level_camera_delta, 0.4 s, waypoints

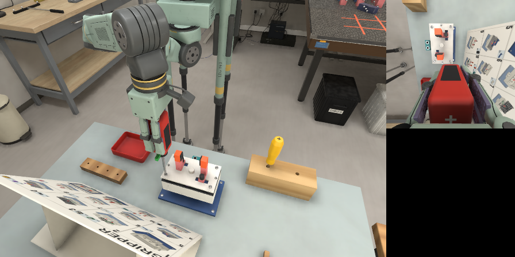R -84 377 358, 0 100 -1, -33 -1 -95, 41. Base. Camera 631, -1 70 72, 100 2 0

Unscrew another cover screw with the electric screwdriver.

R500506499500500499490 B500500500
